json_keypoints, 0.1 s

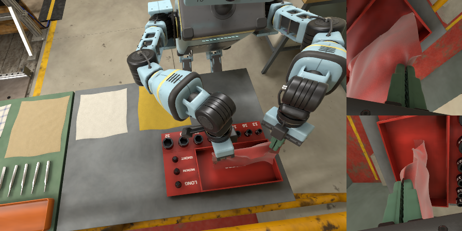R 695 -119 214, 29 19 -94, -96 0 -29, 2. L 693 53 213, 35 -1 -93, 79 54 29, 2. Base. Camera 796 -256 775, -42 0 -91, 13 99 -6
{"right": {"points": [660.4, -141.6, 326.5, 705.4, -118.5, 217.2, 684.5, -118.6, 210.7]}, "left": {"points": [650.3, 54.4, 325.2, 701.5, 59.5, 216.2, 684.1, 47.5, 209.7]}, "base": [0.0, 0.0, 0.000]}

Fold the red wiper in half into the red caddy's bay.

{"right": {"points": [644.0, -142.0, 354.0, 690.3, -120.2, 245.0, 671.3, -120.1, 238.8]}, "left": {"points": [634.9, 58.5, 352.4, 687.1, 65.0, 244.1, 671.5, 54.2, 237.7]}, "base": [0.1, -0.1, 0.000]}
